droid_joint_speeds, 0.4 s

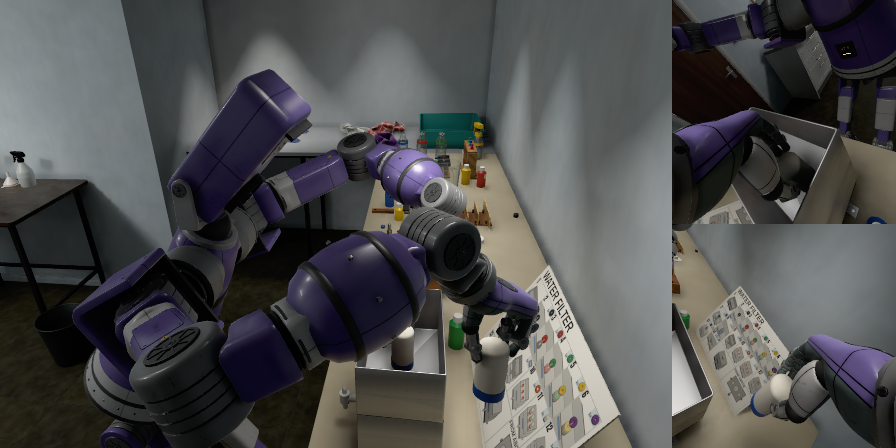R joints 146 52 -99 90 103 -69 10, 567 -202 379, 0 0 -100, 87 49 0, 35, tips 15 23 124, 24 72 125, 6 72 125, -10 43 56. L joints 137 36 -107 93 143 -74 -75, 440 60 262, 0 1 -100, 53 84 1, 45, tips 15 -16 125, 24 -77 125, 6 -77 125, -10 -40 65. Torso joints 438. Base. Camera 460 -735 818, -17 89 -43, 98 17 -4

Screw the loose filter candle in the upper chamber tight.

[0.00, 0.00, 0.00, -0.01, 0.00, 0.00, -0.01, 0.80, -0.002, 0.000, -0.002, 0.000, 0.000, 0.000, 0.000, 0.000, 0.000, 0.000, 0.000, 0.000, 0.81, 0.25, -0.80, 0.89, -0.66, 1.39, 2.21, 0.52, 0.000, 0.000, 0.000, 0.000, 0.000, 0.000, 0.000, 0.000, 0.000, 0.000, 0.000, 0.000, -0.002, 0.000, 0.000, 0.000]
